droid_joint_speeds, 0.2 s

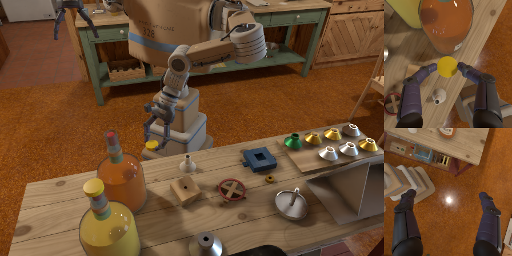R joints 6 132 28 139 -41 34 -152, 303 -261 1184, 32 29 -90, 83 -54 12, 126, tips 0 -74 146, 0 74 147. L joints 97 32 -111 112 -55 -29 -123, 469 177 939, 50 -16 -85, -29 -96 1, 38, tips 0 26 146, 0 -28 146. Torso joints 538. Base. Camera 1010 607 1549, -69 -36 -63, -46 89 1

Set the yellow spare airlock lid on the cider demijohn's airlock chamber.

[0.00, 0.00, 0.00, 0.00, 0.00, 0.01, 0.00, 0.00, 0.000, 0.000, 0.000, 0.000, 0.000, 0.000, 0.58, -0.16, 0.17, -0.16, -0.41, 0.62, 0.34, 0.81, 0.000, 0.000, 0.000, 0.000, 0.000, 0.000, -0.002, 0.000, 0.000, 0.00]
